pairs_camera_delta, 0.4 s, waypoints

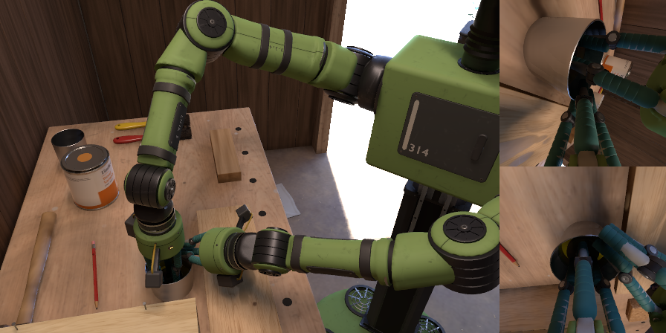R -157 208 817, 1 77 63, 82 -37 44, 23. L -132 165 838, -75 12 65, -65 -35 -68, 9. Camera 712, -1 -78 -63

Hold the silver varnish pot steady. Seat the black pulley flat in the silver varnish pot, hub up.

R: position x=+0 y=+3 z=+2 grip=+15 | L: position x=+0 y=+0 z=+0 rotation rx=+0.1 ry=+0.0 rz=-0.1 grip=-9
